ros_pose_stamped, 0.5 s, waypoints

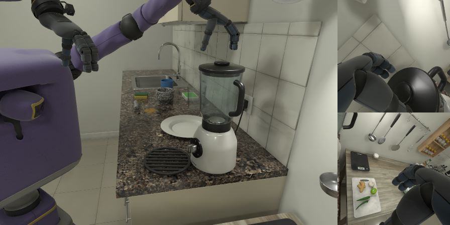R 406 80 401, 0 0 -100, 100 0 0, 83, tips 17 -11 104, 26 92 107, 7 92 107. L 617 429 431, 2 1 -100, -72 -69 -2, 83, tips 22 7 106, 26 -92 106, 7 -92 106. Camera 881 -226 482, -52 77 -37, 83 56 0
right_pose: {position: {x: 0.4060, y: 0.0804, z: 0.4015}, orientation: {x: -0.707, y: -0.707, z: 0.002, w: 0.000}}
right_gripper: {position: 0.0826}
right_thumb: {thumb_x: 0.0167, thumb_y: -0.0108, thumb_z: 0.1042}
right_index: {index_x: 0.0263, index_y: 0.0917, index_z: 0.1066}
right_middle: {middle_x: 0.0072, middle_y: 0.0917, middle_z: 0.1066}
left_pose: {position: {x: 0.6172, y: 0.4290, z: 0.4308}, orientation: {x: -0.919, y: 0.395, z: -0.010, w: 0.007}}
left_gripper: {position: 0.0826}
left_thumb: {thumb_x: 0.0219, thumb_y: 0.0069, thumb_z: 0.1056}
left_index: {index_x: 0.0263, index_y: -0.0918, index_z: 0.1064}
left_middle: {middle_x: 0.0072, middle_y: -0.0918, middle_z: 0.1064}

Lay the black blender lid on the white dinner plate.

right_pose: {position: {x: 0.4062, y: 0.0808, z: 0.4014}, orientation: {x: -0.707, y: -0.707, z: 0.002, w: 0.000}}
left_pose: {position: {x: 0.6277, y: 0.4507, z: 0.3973}, orientation: {x: -0.919, y: 0.395, z: -0.010, w: 0.007}}
left_gripper: {position: 0.0704}
left_thumb: {thumb_x: 0.0164, thumb_y: 0.0013, thumb_z: 0.1052}
left_index: {index_x: 0.0263, index_y: -0.0836, index_z: 0.1064}
left_middle: {middle_x: 0.0072, middle_y: -0.0836, middle_z: 0.1064}
